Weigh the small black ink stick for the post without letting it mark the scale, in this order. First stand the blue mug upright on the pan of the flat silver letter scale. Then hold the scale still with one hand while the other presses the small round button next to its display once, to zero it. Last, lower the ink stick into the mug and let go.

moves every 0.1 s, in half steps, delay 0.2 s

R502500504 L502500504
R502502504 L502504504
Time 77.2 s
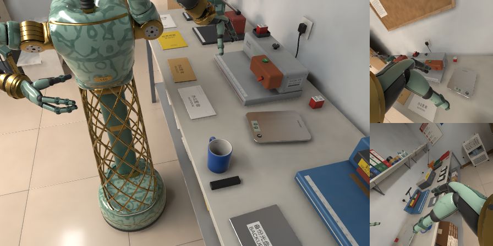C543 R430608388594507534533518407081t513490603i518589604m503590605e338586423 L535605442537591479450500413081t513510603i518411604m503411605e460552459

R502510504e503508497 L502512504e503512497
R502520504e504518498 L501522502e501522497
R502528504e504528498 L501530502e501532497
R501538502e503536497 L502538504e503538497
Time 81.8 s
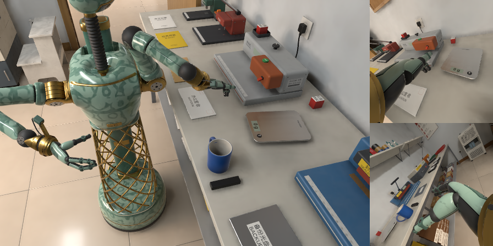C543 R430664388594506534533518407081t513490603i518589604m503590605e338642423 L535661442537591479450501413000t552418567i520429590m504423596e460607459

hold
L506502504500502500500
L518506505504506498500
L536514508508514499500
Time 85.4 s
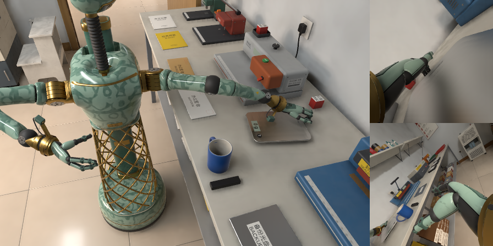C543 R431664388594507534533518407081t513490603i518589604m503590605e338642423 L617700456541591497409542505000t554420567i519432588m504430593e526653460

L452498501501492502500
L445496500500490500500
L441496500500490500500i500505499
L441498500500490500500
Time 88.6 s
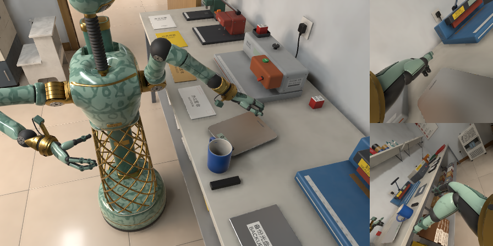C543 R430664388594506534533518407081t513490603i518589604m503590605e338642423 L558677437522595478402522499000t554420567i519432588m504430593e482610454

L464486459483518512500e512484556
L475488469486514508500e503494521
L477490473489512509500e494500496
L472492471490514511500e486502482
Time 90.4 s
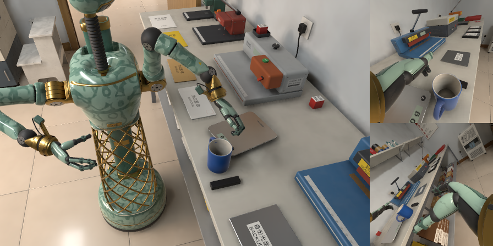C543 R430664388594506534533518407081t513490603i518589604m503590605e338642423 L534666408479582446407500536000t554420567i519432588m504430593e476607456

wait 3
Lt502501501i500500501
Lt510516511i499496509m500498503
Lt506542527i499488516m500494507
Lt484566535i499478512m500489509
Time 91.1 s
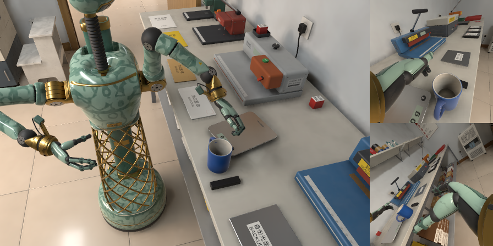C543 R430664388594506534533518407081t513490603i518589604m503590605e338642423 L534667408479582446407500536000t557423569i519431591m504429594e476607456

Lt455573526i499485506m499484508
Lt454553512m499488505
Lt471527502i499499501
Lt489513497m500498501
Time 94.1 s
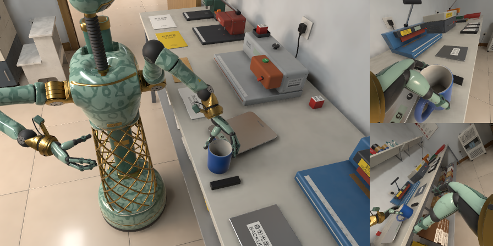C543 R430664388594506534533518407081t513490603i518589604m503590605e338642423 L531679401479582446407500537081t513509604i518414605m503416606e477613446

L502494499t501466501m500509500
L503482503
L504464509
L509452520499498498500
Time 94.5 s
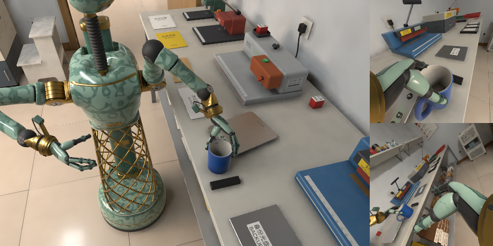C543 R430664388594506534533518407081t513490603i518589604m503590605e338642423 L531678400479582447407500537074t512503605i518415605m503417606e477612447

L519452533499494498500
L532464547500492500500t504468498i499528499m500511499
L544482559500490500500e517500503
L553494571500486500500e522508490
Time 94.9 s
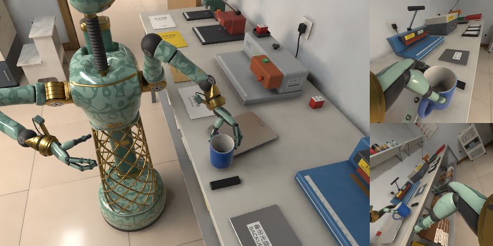C543 R430664388594506534533517407081t513490603i518589604m503590605e338642423 L535669405481582446406501534069t511500606i518418605m503419606e477609454

L556500578500484500500i499526499m501508500e532508493
L558502582500484500500e540508497
L558502582500484500500e544510500
L554500577500484500500e543508509
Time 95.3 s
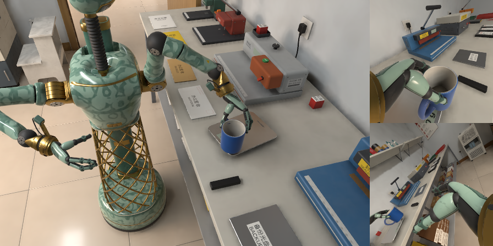C543 R430664388594507534533518407081t513490603i518589604m503590605e338642423 L547668421486582444403500524069t512502605i518420605m503421606e484610453

L547500567501486497500
L536500552501490497500
L522500534500494500500
L511498519500496500500
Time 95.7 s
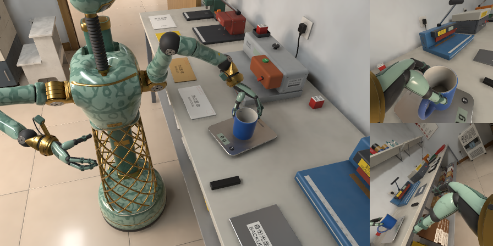C543 R431664389594507534533518407081t513490603i518589604m503590605e338642423 L559668436492582443401500514069t512501605i518420605m503421606e492611457

hold
hold
hold
hold
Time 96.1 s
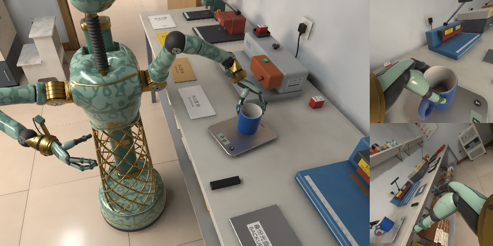C543 R431664388594507534533518407081t513490603i518589604m503590605e338642423 L561668440493582443401500512069t512501605i518420605m503421606e494611458

hold
L496496502
Lt504468498i498525499
hold
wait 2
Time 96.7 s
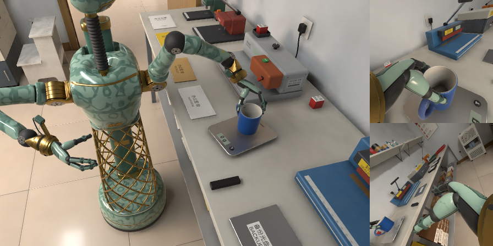C543 R431664388594507534533518407081t513490603i518589604m503590605e338642423 L561668440493582443401500511069t513502605i518420605m503421606e494611458

L497502508
L498508514e508506492
L499514518e513512485
L498520516500498500500
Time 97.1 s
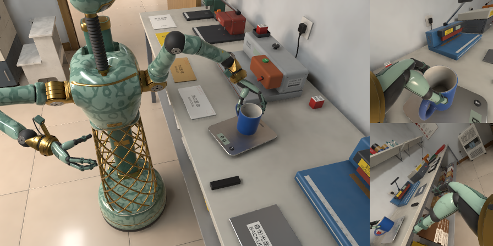C543 R431664388594507534533518407081t513490603i518589604m503590605e338642423 L561669441493582443401500511068t514502605i517420605m503422606e494611458

L498516510
L497506503
hold
Lt501468499m501507501
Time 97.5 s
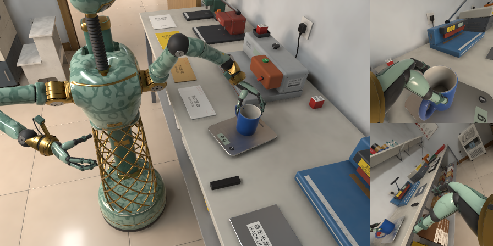C543 R431664388594507534533518407081t513490603i518589604m503590605e338642423 L561672443494582443401500511068t514502605i517420605m503422606e496613457

hold
hold
Rt504502501i500502499
Rt528520501i501511495m500507499
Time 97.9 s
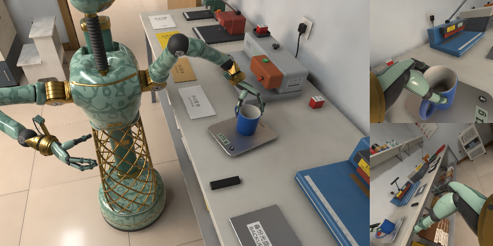C543 R431664388594507534533518407081t513490603i518589604m503590605e338642423 L561672443494582443401500511069t513502605i517420605m503422607e496613457

Rt548546491i502519490m500518495
Rt545568474i504528480m500527490
Rt514575461m500526487
Rt490556468m500519488
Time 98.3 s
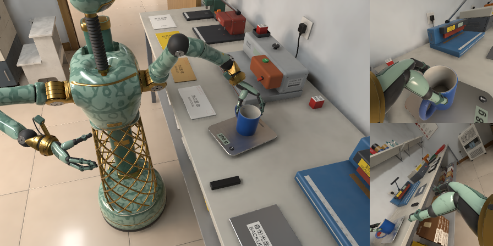C543 R431664388594507534533518407072t551517601i519602598m503602603e338642423 L561672443494582443401500511069t513502605i517420605m503422607e496613457

Rt482531481m500510492
Rt487513492i501504496m500507493
Rt492506497
Re497506499
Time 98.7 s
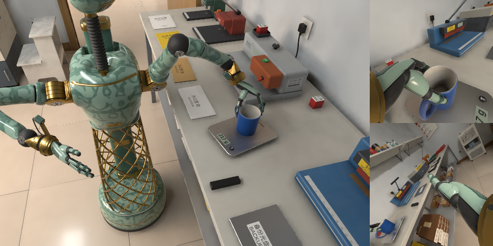C543 R431664388594507534533518407026t553583565i522617586m503626589e338642423 L561672443494582443401500511069t513502605i517420605m503422607e496613457

Ri500502497e493520499
Ri500502497e492528497 Lt501469499
Re496526495
Re495520498
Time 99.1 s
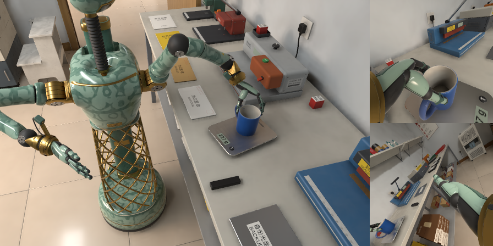C543 R431664389594507534533518407025t547587563i522619583m503629586e336646423 L561672443494582443401500511069t513502605i517420605m503422607e496613457

hold
Re497512499
Re496516500
hold
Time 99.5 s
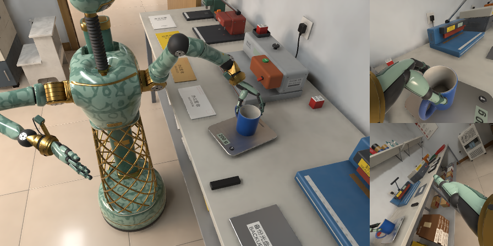C543 R431664389594507534533518407024t547587563i522619583m503629586e335649423 L561672443494582443401500511069t512502605i517420605m503422607e496613457

Re497512499
hold
Re497512499
R500500504498498501500 L498500501t501481501i500515501m501505500
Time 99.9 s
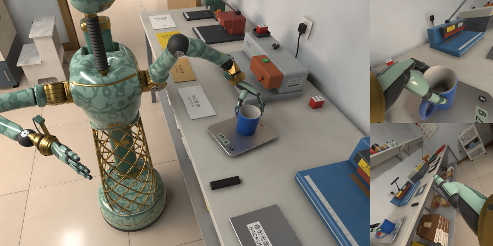C543 R431664388594507534533518407024t547587563i522619583m503629586e335652423 L561672443494582443401500511069t512502605i517420605m503422607e496613457

R504502514496496502500 Lt500497500i500502500m500501500
R510504528492492501500 Lt500501500i500499500m500499500
R521508548486484502500 Lt500502500i499498500m500497500
R532512562482478504500 L497498503t501503500i500497500m500496500
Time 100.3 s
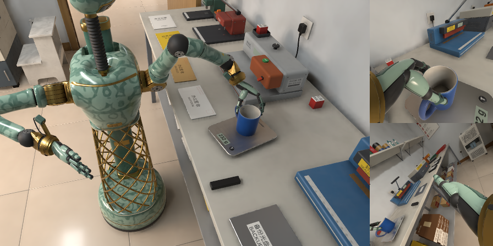C543 R432664390593508536535516408024t547587563i522619583m503629586e335653422 L561673443494582443401500511071t512503605i518419605m503421607e496613457

R538514577478474505500 L498494505t501504499i500495500m500492500
R543516586476470506500 L500486511t501505499i500494499m500493499
R544516585475470507500 L500474520i500496499m501494499
R545516581476472506500 L498464525500502500500
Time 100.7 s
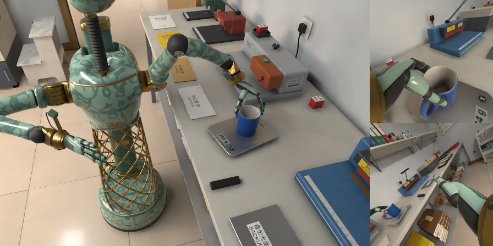C543 R439667405585518550550504413024t547587563i522619583m503629586e339653417 L561672443494582443401500511081t512507604i517413605m503415607e496613457

R547518576478472505500e562470453 L493458518500506500500e494496496
R552520569478474505500e580466449 L480460504501514502500e492498486
R563522558480476504500 L463466481502524504500
R572524549480478504500 L450470461502532505500
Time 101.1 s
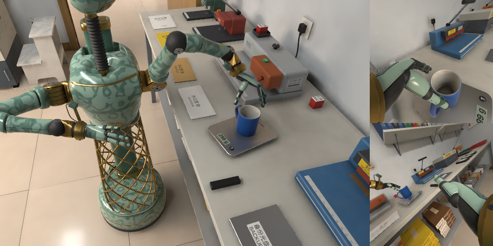C543 R450672423571532563568492427024t547587563i522619583m503629586e353647407 L560664447492582443401500514081t513511603i517413605m504411606e494611458

R579526544482480504500 L439476446502538505500
R581526541482480504500 L435488441501540508500
R586526541482480504500 L439506446501538508500
R586528541483480505500 L448528453501532506500
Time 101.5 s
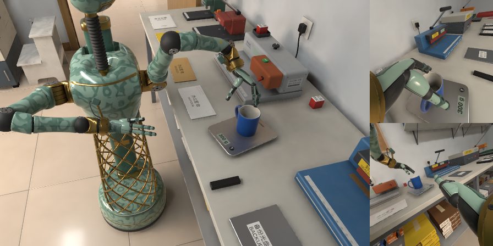C543 R466678434558543569580485441024t547587563i522619583m503629586e378643400 L549658438475583450408496538081t513511603i517413605m504411606e488610455

R586528541483480505500 L459556461502526504500
R582528538482482504500 L467572471501520502500
R580526537481482502500 L473574479499516503500
R574524533484484503500 L477564484501512502500
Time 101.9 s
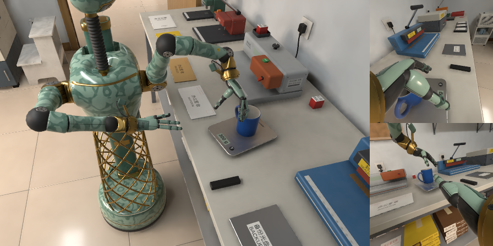C543 R485685443544555571589482458024t547587563i522619583m503629586e402644403 L538667428462582458419491558081t513511603i517413605m504411606e488612451

R565526528488488503500 L483546490501508502500
R551526521492492501500 L489528494501506502500
R539524513 L492512497
R528524509497500499500
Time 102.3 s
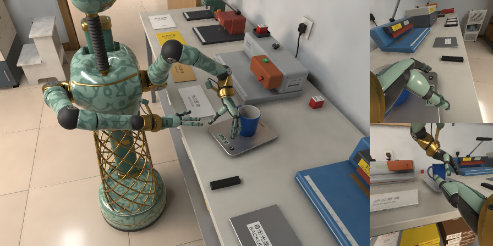C543 R501691451534563569594481472024t547587563i522619583m503629586e417651410 L534680425457582461424490564081t513511603i517413605m504411606e492615449

R518522505
R512520503
R507518501e509526505
R501514502e504522500
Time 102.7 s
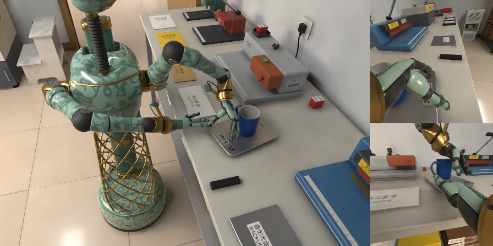C543 R507696452533565569594480473024t547587563i522619583m503629586e422657413 L534681424456582462424490565081t513511603i517413605m504411606e492615449

R498510501e502518499
R498508501e502516499 L498500501
Rm497498503e502512499
hold
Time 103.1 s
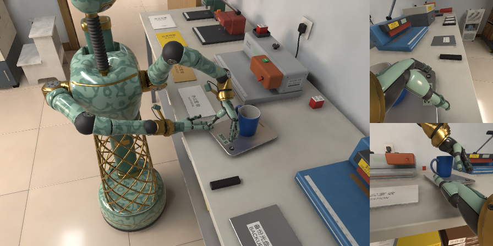C543 R508699452534564568594479473025t547587563i522619583m507631583e422660413 L534681424456582462424490565081t513511603i517413605m504411606e492615449

hold
Rm495498502
Rm494497503
L498506501
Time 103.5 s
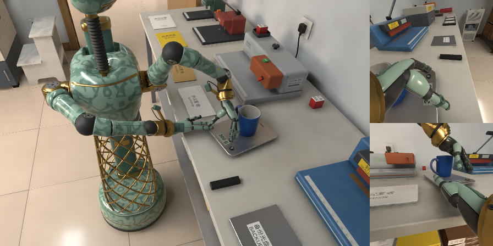C543 R508699452534564568594479473025t547587563i522619583m507631583e422660413 L534681424456582462424490565081t513511603i517413605m504411606e492615449

Rm493496504 L499514498
Rm493495505 L500522496
Rm492495505 L501526493
L500524496
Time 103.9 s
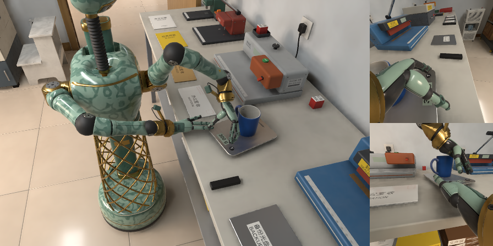C543 R508699452534565568594479473025t547587563i522619583m506630583e422660413 L534684424456582462424490565081t513511603i517413605m504411606e493617448

Rm492495505 L497520499
Rm491495505 L498514501
L498508501
Lm499500499
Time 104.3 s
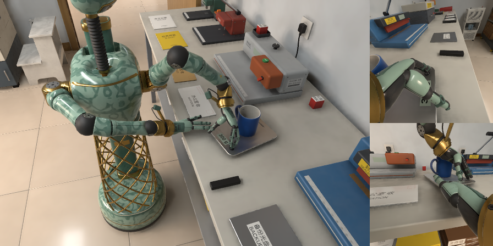C543 R508699452535565568594478473025t547587563i522619583m505630583e422660413 L534688423457582462424490565081t513511603i517413605m505411606e496618447

hold
Rm492495506 L498504501501500502500m498500500
Rm492494506 Lm497499500
Rm492494507 Lm497499501
Rm492493508
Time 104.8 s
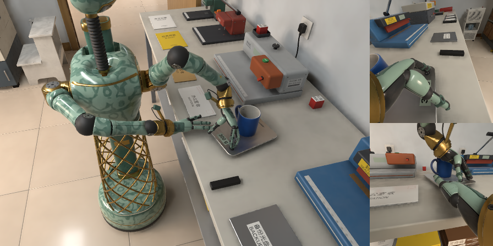C543 R508699453534565568594478473025t547587563i522619583m504631583e422661413 L534688423457581461424490565081t513511603i517413605m505411605e496619447

Rm492492508 Lm497499501
Lm496499500
L498502501
L498496501m496499500
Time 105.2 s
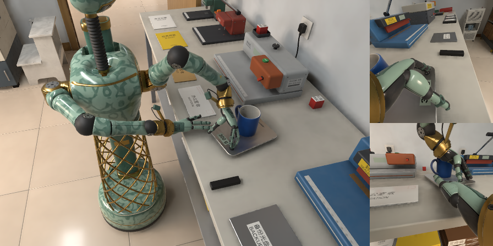C543 R508699452535564568594478473025t547587563i522619583m504630585e422661413 L534688423457581461424491565081t513511603i517413605m505410605e496619447

Rm491492507 L498486501502502499500
L496474500499506494500
R493502503m491492507 L491468500499510487500m500500501
R490494502m491492508 L486472498497516477500m502501500
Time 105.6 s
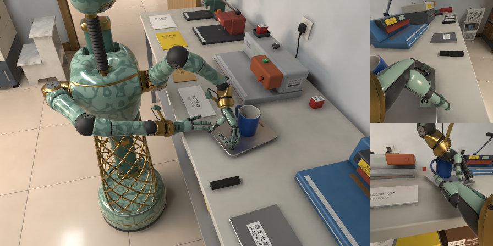C543 R508699452535564568594478473025t547587563i522619583m504629585e422660413 L535686423457582462425491566081t513511603i517413605m501410605e494617448

R484484498 L483482497494524468500
R472472491502506504500i500502498 L481492496494530461500
R461466480502510504500i500502497m495495504e479424496 L478498494493534459500m501500500
R449468464501516502500m502501499e469416499 L478500494492534458500
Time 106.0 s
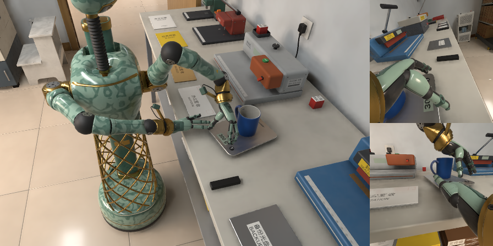C543 R507696452535565568594479473022t547587563i522619583m498625590e420653412 L532682422469588465435507576081t513511603i517412605m503411605e489614449

R437472451501522502500i501502497m506506495 L479500496494532457500
R429478439501526502500i501502498m507507494 L479500496494532457500
R429482433500526500500 L479502496492534458500
R431484432500528500500m503501498 L481502497492534458500
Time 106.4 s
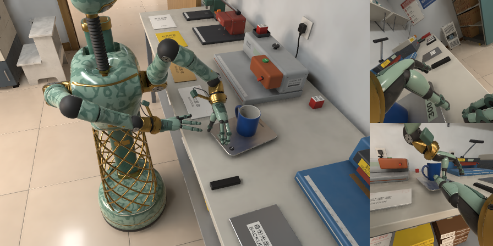C543 R495689442543565563589480459023t547587563i522620583m500626589e410634412 L529682421491593466463529588081t513511603i517412605m503410605e487613450

R434484435499526503500i500501498m501501499 L483502497494530461500
R440486443499524503500m501500499 L486502498495524469500
R451490454500520500500i500499500 L488502499497518477500
R467494471500512500500i500499501 L494502501499510487500
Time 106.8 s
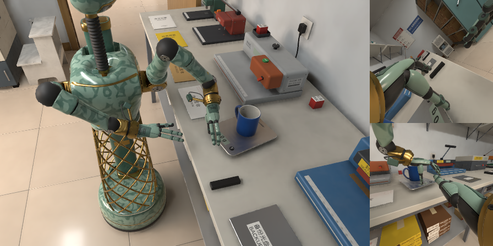C543 R481685427555565553579480442026t547587563i523621580m503629586e397626412 L526682419510591460495540591081t513511603i517412605m503410605e487613450

R482496484498506501500 L496500502499504494500
hold
hold
hold
